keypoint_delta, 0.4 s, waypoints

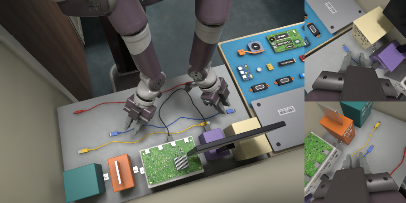R -82 713 161, -35 77 -54, -85 -1 53, 26. L 262 717 243, 55 77 -33, -52 0 -86, 26. Base. Camera 813, -1 94 35, 100 1 0

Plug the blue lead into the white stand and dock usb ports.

R478506479437500535466500564 L512504481539501554504500566 B500500500
